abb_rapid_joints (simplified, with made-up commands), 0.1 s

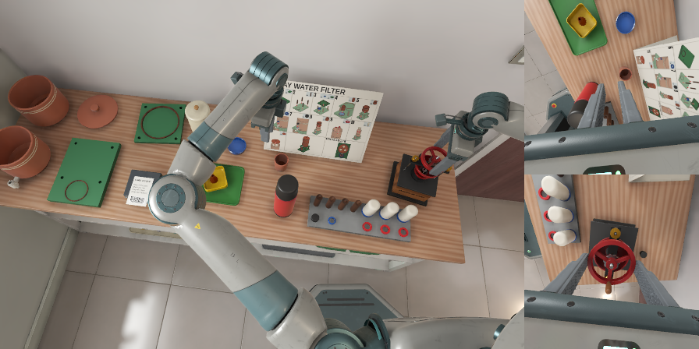R joints 91 37 -82 105 92 -98 -2, 589 -176 910, 0 0 -100, 94 -34 0, 88. L joints 101 50 -85 91 98 -103 -68, 632 356 1000, 0 0 -100, 94 -33 0, 25. Torso joints 601. Base. Camera 140 375 1827, 40 0 -92, -1 -100 0
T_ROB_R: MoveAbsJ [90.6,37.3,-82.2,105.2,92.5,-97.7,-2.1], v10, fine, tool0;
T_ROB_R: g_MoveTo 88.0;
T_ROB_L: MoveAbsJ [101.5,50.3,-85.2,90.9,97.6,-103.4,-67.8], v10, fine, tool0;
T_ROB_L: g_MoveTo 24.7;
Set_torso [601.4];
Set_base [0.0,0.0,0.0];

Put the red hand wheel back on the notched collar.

T_ROB_R: MoveAbsJ [90.5,37.4,-82.2,105.2,92.5,-97.7,-2.1], v10, fine, tool0;
T_ROB_R: g_MoveTo 99.0;
Set_base [0.0,0.1,0.0];
